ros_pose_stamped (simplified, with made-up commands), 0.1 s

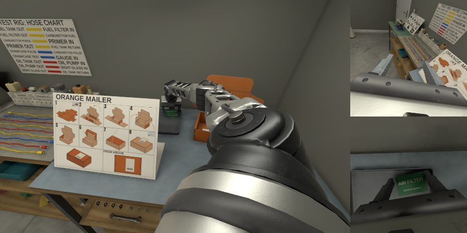R 451 -715 890, 23 -35 -91, -84 -55 0, 81. L 503 33 1212, 93 -16 -34, -17 -99 1, 80. Base. Head -62 36. Camera 81 -77 1369, 38 -72 -58, -88 -47 0
right_pose: {position: {x: 0.4507, y: -0.7147, z: 0.8904}, orientation: {x: 0.859, y: -0.464, z: 0.190, w: 0.104}}
right_gripper: {position: 0.0810}
left_pose: {position: {x: 0.5026, y: 0.0328, z: 1.2117}, orientation: {x: 0.816, y: -0.066, z: 0.571, w: 0.053}}
left_gripper: {position: 0.0796}
base: {forward: 0.0000, left: 0.0000, turn_left: 0.000}
head: {pan: -1.079, tilt: 0.621}

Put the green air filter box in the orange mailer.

right_pose: {position: {x: 0.4489, y: -0.7134, z: 0.8884}, orientation: {x: 0.859, y: -0.464, z: 0.190, w: 0.104}}
base: {forward: -0.0001, left: 0.0000, turn_left: 0.000}
head: {pan: -1.078, tilt: 0.621}
